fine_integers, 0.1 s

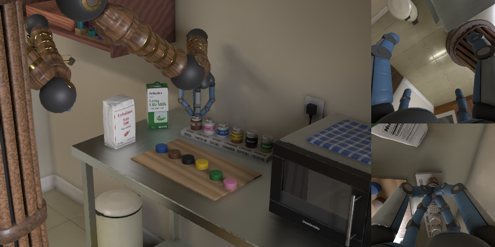R 793 -167 91, 0 0 -100, 55 -83 0, 20, tips 0 -20 179, 17 0 177, 0 20 179, -16 0 177. L 438 271 163, 0 0 -100, 0 -100 0, 195, tips 0 110 179, 110 0 179, 0 -110 179, -110 0 179. Camera -1085 -1247 988, 78 47 -40, 52 -86 0
79290,-16682,9132,30031,9083,39,2001,0,-1974,17861,1704,-31,17676,12,1987,17899,-1645,-20,17666,43787,27092,16294,31387,-10,4,19540,0,10977,17883,10976,3,17882,-1,-10977,17883,-10984,5,17878

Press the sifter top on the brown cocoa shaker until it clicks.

79142,-16620,7578,30044,9087,-22,2061,0,-1974,17865,2104,-31,17976,19,2017,17926,-2145,-20,17966,43878,27085,16257,31389,9,-20,19540,0,10977,17883,10976,3,17882,-1,-10976,17883,-10984,5,17878
